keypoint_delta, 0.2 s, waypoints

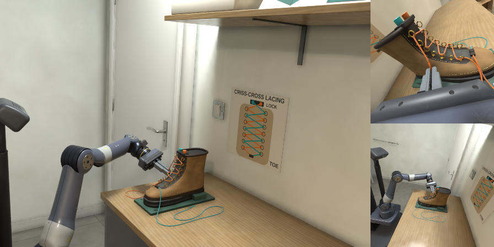R -46 532 1450, 80 39 -45, -56 23 -80, 3. Base. Camera 642, 1 21 98, 100 -6 0

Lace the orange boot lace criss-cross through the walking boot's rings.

R493521498502497503509494509 B500500500
